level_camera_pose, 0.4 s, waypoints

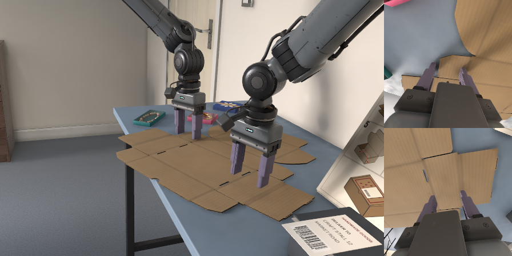R 140 343 693, -3 100 4, 70 5 -71, 60. L 6 367 1005, 3 100 -4, 70 -5 -71, 60. Base. Camera 382, 2 33 94, 100 -5 0
R535586423497600504570505429060 L502592501503600496570495429060 B500500500

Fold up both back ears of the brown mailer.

R551586438497600504570505429060 L502592502504600496570494429060
